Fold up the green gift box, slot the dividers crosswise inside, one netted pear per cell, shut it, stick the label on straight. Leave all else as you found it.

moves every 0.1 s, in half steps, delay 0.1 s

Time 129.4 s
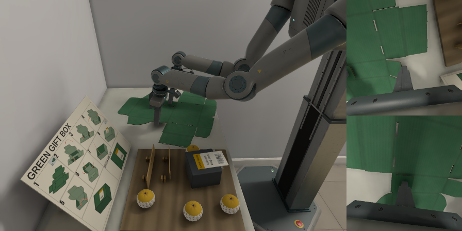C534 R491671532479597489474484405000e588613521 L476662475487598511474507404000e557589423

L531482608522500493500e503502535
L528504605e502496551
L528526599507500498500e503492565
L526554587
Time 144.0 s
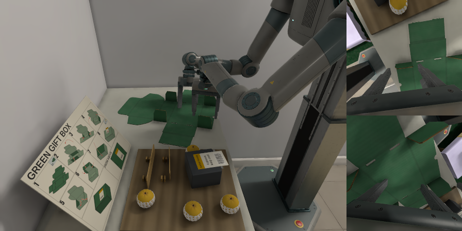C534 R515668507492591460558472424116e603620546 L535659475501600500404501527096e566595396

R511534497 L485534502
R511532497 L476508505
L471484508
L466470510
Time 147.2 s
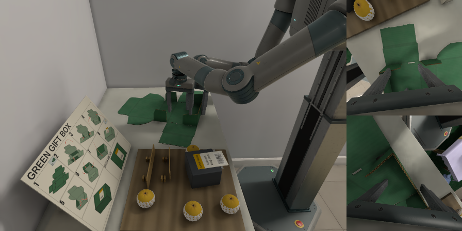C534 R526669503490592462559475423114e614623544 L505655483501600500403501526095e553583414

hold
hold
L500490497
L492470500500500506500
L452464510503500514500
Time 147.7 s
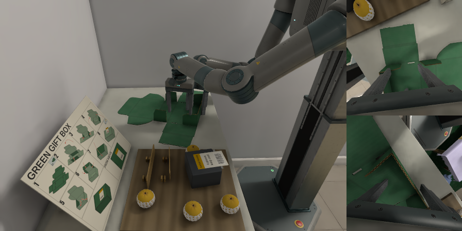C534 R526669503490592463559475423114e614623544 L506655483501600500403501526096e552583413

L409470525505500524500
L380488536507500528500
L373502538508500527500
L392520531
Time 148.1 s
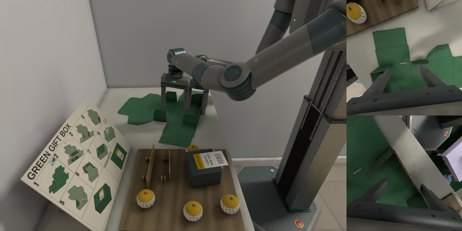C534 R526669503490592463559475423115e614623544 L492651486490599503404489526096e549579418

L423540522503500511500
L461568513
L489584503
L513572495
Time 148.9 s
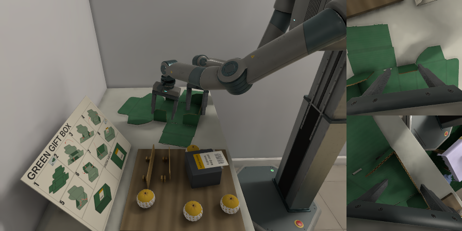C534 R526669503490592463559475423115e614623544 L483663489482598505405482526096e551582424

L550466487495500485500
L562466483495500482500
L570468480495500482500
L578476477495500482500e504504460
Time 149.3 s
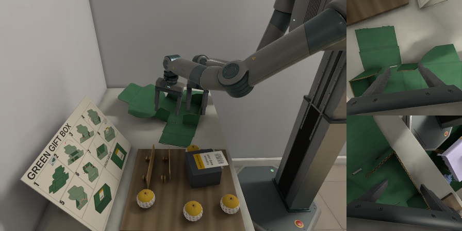C534 R526669503490592463559475423115e614623544 L490656487488599503404487526096e551581419

L584484477495500482510
L581494477495500482500
L573504480495500482500
L559512483
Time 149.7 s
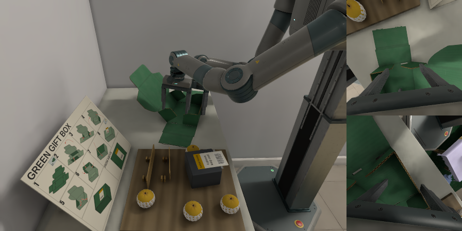C534 R526669503490592463559475423115e614623544 L502653484494600502404494526107e553583412

L545522490497500489487
L530538500
L517552511498500493479
L508550512
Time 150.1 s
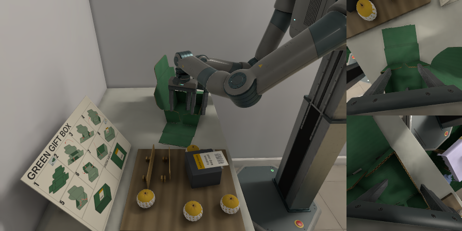C534 R526669503490592463559475423115e614623544 L508655482497600501403497526079e554585411

hold
hold
hold
hold
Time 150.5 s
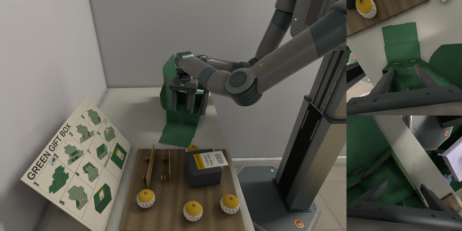C534 R526669503490592463559475423115e614623544 L509655484498600501404498526075e554585413

hold
hold
R499480501498506511500 L500542497498500496496
R500436500504514528460
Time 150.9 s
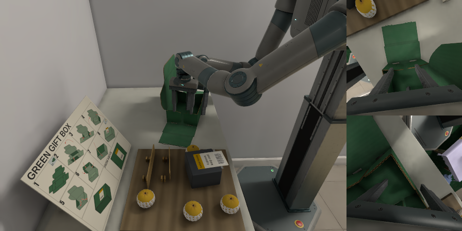C534 R526669503489592463559476423115e615623544 L509655484498600501404498526074e554585413

R502394504509522544460e584516485 L500540497
R503374511510530548460e590512477
R498394552513546539464e583508475
R501432596512562525500e575504474
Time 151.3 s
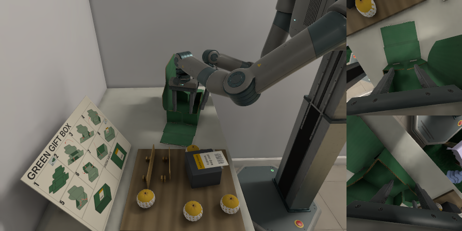C534 R529655504466589470554492416052e629626541 L509655486499600501403499526071e554585414

R500464636512576514500e563502473
R516488645510580504500e561502466
R522494651511582502500
R523496652513580501474
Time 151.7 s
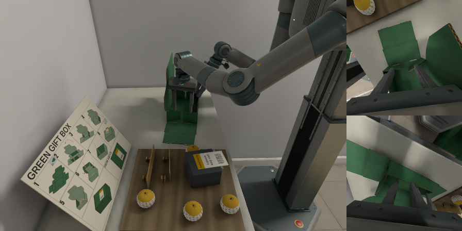C534 R529649524452587491519501402040e638626537 L509655486500600501403499526071e554585414

R522506651513574498500
R519518645512562492500
R514538638512544481500
R510554631509526473500
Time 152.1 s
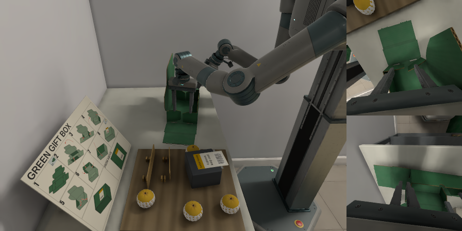C534 R533650547455588515480506402014e639626535 L509655486500600502403500526070e554585414

R505566627507514466500
R504572626504508463500
R504572626506506462500
R505568619504504463500
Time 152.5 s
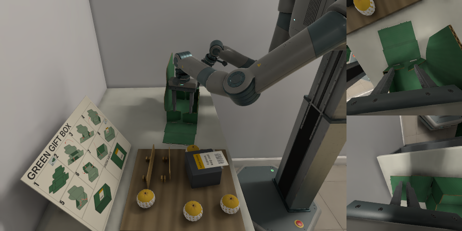C534 R534661568473594521474514405014e630625546 L509655486500600502403499526070e554585413

R503548585503502473500
R500526547
hold
hold
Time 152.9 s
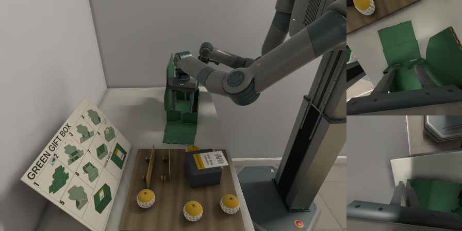C534 R535668581486596523475519405014e624624553 L509655486500600501404500526070e554585414

hold
hold
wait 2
R497502497
R496502496
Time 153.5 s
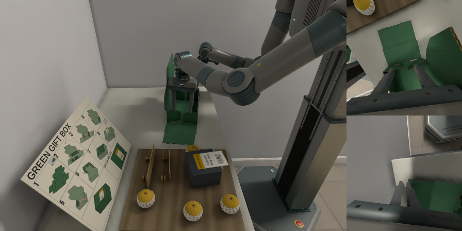C534 R535668581486596523475519405014e624624553 L509655486500600502404500526070e554585414

hold
hold
hold
L502540486
L504540490
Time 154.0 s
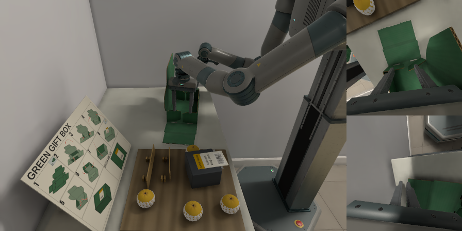C534 R534668581486596523475519405014e624624553 L509655486500600502404500526070e554585414

L504540493
R496500499 L504540496
R478500504503494497500
R458502507503488494494
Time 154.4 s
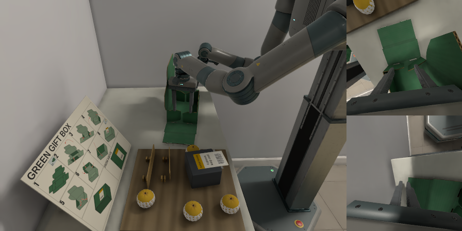C534 R534669581486596523475519405014e624624553 L509656488501600501404500526070e554585415

R441502511505482491500
R435502511504482490500
R452502508504486493500
hold
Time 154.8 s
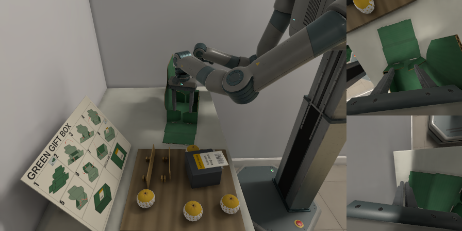C534 R525669583489596524484522404006e614622557 L509656488501600501404500526070e554585416

hold
R496498499500498500494
hold
hold
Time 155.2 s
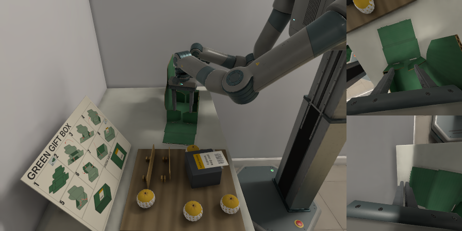C534 R523669583489596525487523404000e613621557 L509656488501600501404500526070e554585416

R500500497
hold
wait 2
R499518499500502500500 L504540487
R498532496497502500500 L502540489
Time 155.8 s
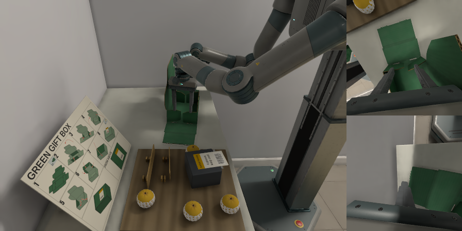C534 R523669583489596524487523404000e613621557 L509656488501600501404500526070e554585416

R498534487493502502500
R496520480490500502500
R496502480490500502500
R496492483
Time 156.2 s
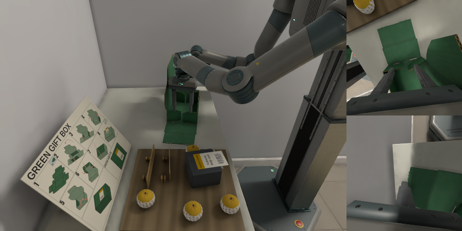C534 R523673582489597521486519403000e613622556 L509656488501600500404501526070e554585416

R496476483493500502500
R496458480495498506500
R495438473491498513500
R493428461487496523510 L504540490
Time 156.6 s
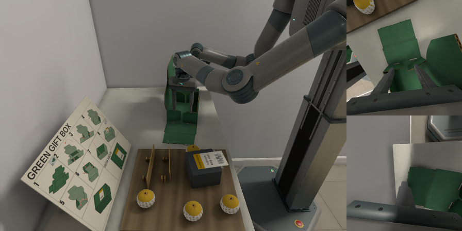C534 R523668581486597519486517402000e614622557 L509656488501600500404501527070e554585416

R484434447479496529509
R476450432470498530504
R476472437467500521500
R482496437465500511500
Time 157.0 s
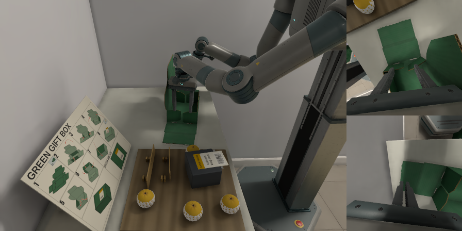C534 R520659572472596505486501401014e617623553 L509656488501600501404501527070e554585416

R490506455475500504500
R493506472
hold
R498500496497500500500
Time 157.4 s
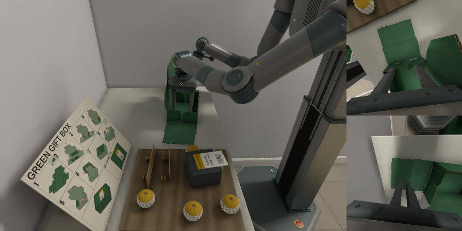C534 R519660567470595495486490402014e616623550 L509656488501600500404501527070e554585416

hold
hold
hold
hold
hold
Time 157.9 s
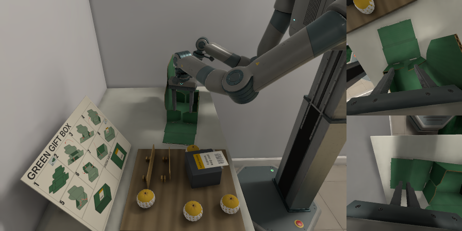C534 R519660567470595494486489402014e616623550 L509656488501600500404501527070e554585416

R505508518512500492486
R512516541525500488500
R514522559535500483500
R515524566537500480500
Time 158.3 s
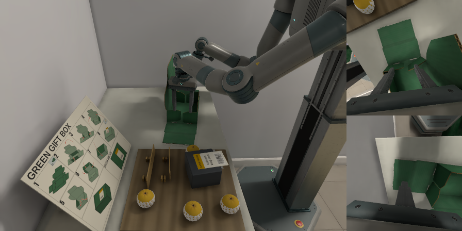C534 R520662572475597503485500401000e616623553 L509656488501600500404501527070e554585416

R517524564537502480500
R515526560535502480500
R512536546525502482500
R507544531514502485500
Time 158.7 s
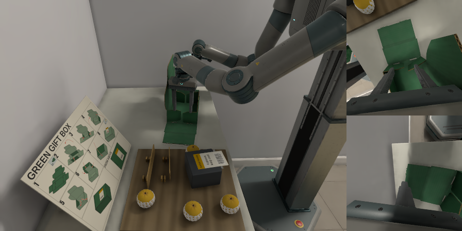C534 R523666581485596522486520403000e614622557 L509656488501600500404501527070e554585416

R503544514 L502540486
R502538504 L502540483
R500524500 L502540480
L502540477
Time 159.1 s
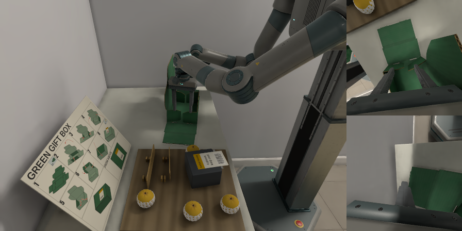C534 R524672584489597524486522404000e613621557 L509656488501600501404501527070e554585416

hold
hold
hold
L502540480
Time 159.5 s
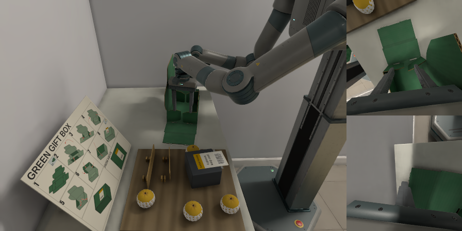C534 R524673584489596524486522404000e614621557 L509656487501600501404500527070e554585415

hold
hold
R497500489497500500500
R496498480494500500500
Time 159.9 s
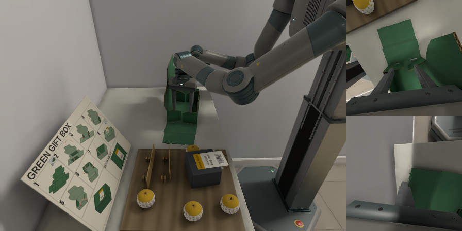C534 R523673583489597524486522403000e614621557 L509656487501600501404500527070e554585415

R496490480492500500500 L502540483
R496480480490500502500 L504540487
R496470478490498505500 L504540490
R495460473489498509500 L504540490
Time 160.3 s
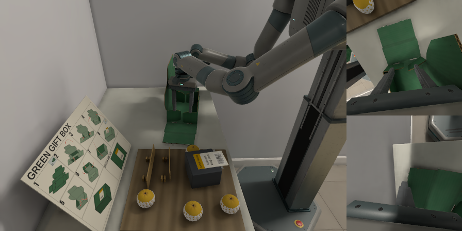C534 R523671582488597520485518403000e613621557 L509656488501600501404501527070e554585415

R494450462488496516500 L504540490
R494446454485496522500
R492448447480498525500
R491458442474498522514
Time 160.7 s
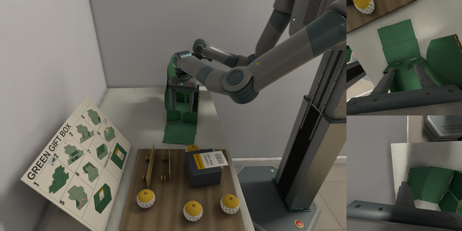C534 R522662577478597513486510402000e617622555 L509656488501600500404501527070e554585416

R485478437468500517500
R477500433465500511500
R477504454475500507500
hold
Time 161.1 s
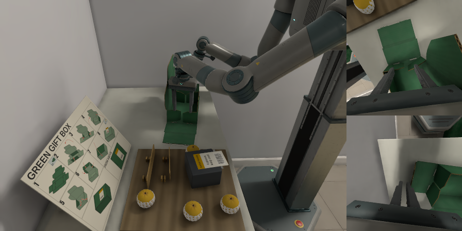C534 R520659568470595497486492401014e617623551 L509656488501600500404501527070e554585416

hold
hold
hold
R495520485494500497500
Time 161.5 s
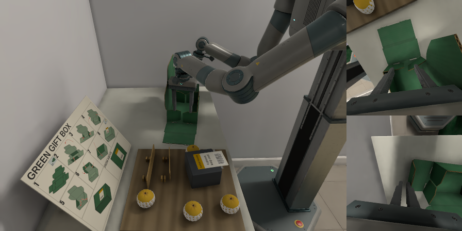C534 R519660567470595494486490402014e617623551 L509656488501600500404501527070e554585416

R493540478488498492500
R495572487491498481500
R497590503500496470500
R499576504507498474500
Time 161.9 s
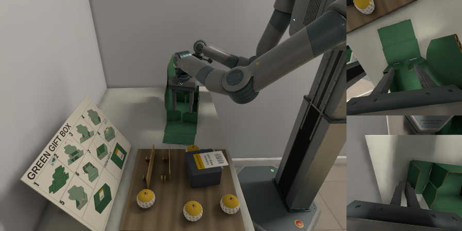C534 R519668566478597490486487402014e613622551 L509656488501600500404501527070e554585416

R500542494512498484500
R499492483511500500500e502504480
R498454476508500512500e519508474
R494428465501502523500
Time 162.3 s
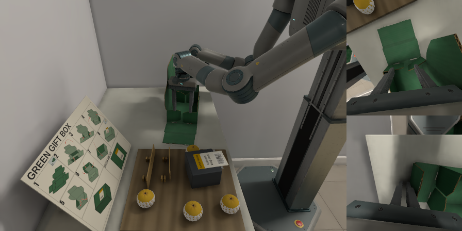C534 R518672566483598496486493401013e610622552 L509656488501600500404501527070e554585416

R489420449494502527500
R483430438487502529500
R477446433481502526509
R475466436475502524500
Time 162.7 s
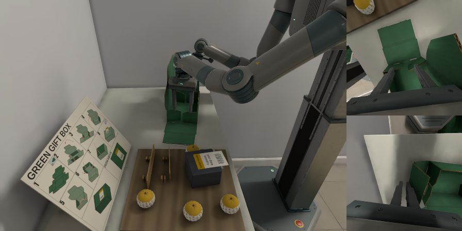C534 R518658560468595493485488402021e616623546 L509656488500600500404500527070e554585416

R472482439474502522521
R470484450473504527500
R469482457474508534525
R466472455476512535500
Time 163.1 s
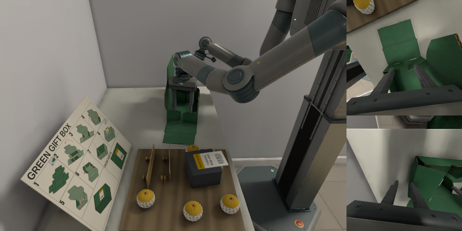C534 R515653552457588479488471405066e619624541 L509656488500600500404500527071e554585416

R471470446476512532512
R478482441481508518500
R488504448489502503500
R491512462 L504540487499498501500
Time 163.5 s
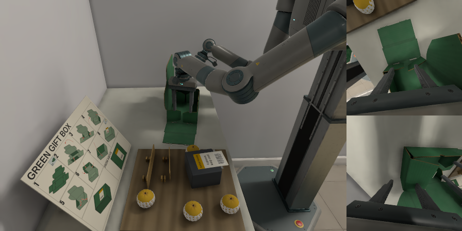C534 R511650544445579473488460409078e623625535 L509656488501600501404500527071e554585416

R495512479498498496500
hold
hold
R500502497
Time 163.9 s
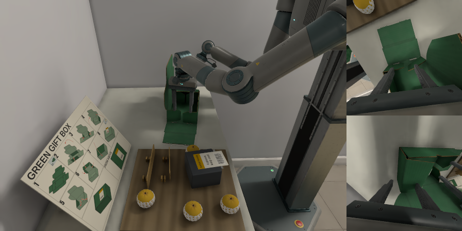C534 R511652541447580471488459410078e622625533 L509656488501600501404500527071e554585416

hold
R498510490505498491500
R496522475512492478500
R494532465520488464491
R493536466525486455500
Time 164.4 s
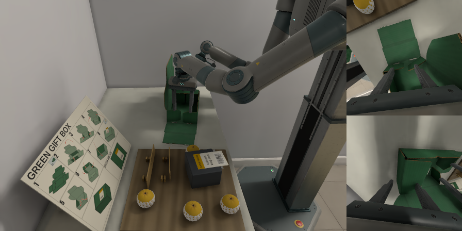C534 R510654538455585473487464408069e617624533 L509656488500600500404500527071e554585416

R495532479529488456485
R495526493534494469500
R496524499539498481491
R494530503542500487500
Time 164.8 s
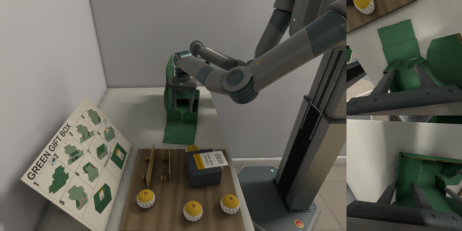C534 R510658536474596488486484402046e606622534 L509656488501600500404500527071e554585416

R490542502535498486494 L504540490
R482560505520498481500
R480564506508498480494
R486552515501500484495
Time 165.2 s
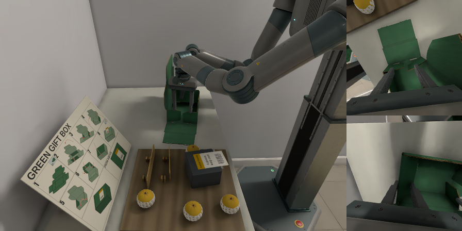C534 R509662536483599502486500401039e600620534 L509656488500600501403500526071e554585416

R488550519500500494490
R491546524501500499500
R494542527503500503490
R494542524503498503490
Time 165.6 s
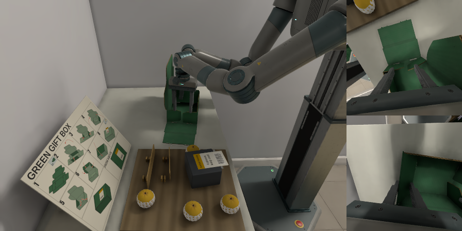C534 R508663537487599500486499401036e598619534 L509656487500600501403500526070e554585416

R492542523503500503490
R494540519504498501490
R496528513504500501490
R496526513504500501490
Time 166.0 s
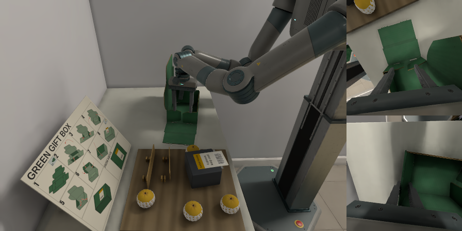C534 R508665538487599501486499401024e598619535 L509656487501600501403500526071e554585416

R498524511501500501490
R496522510501500501490
R496522510501500501490
R496520507501500501490
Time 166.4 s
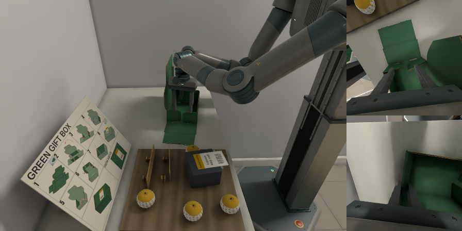C534 R508666539487599501486499401019e598619535 L509656487501600500403500526071e554585416

R496520507501500501491
R496518507501500501491
hold
hold
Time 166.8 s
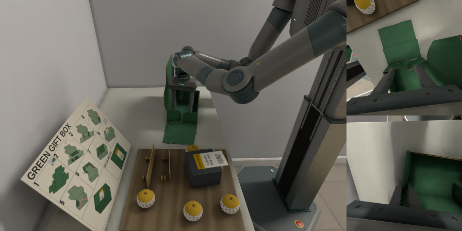C534 R508666540487599501486499401015e599619536 L509656487501600500403500526071e554585416

hold
hold
hold
R496514502501500501490
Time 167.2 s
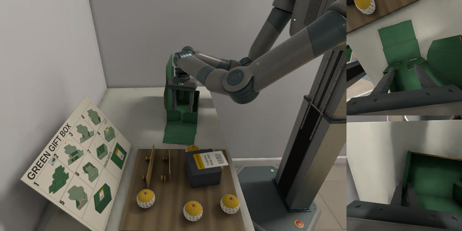C534 R508667540487599501486499401013e599619536 L509656487501600500403501526071e554585416

hold
R494514500501500501496
R496514499
hold
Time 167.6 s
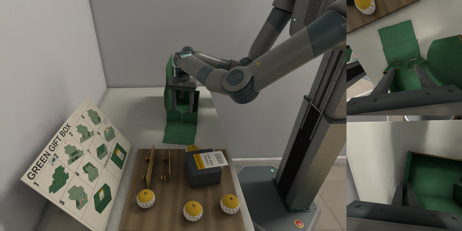C534 R508667540487599502486500401010e599619536 L509656487501600500403501526071e554585416

hold
hold
hold
hold
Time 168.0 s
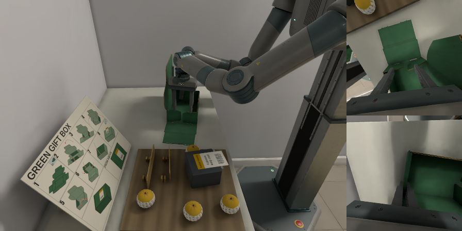C534 R508667540487599502486500401009e599619536 L509656487501600500403501526071e554585416

hold
hold
hold
hold
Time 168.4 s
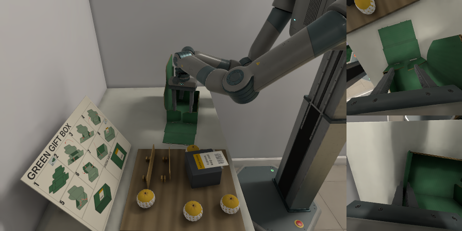C534 R508667540487599502486500401009e599619536 L509656487501600500403501526071e554585416

hold
hold
hold
hold
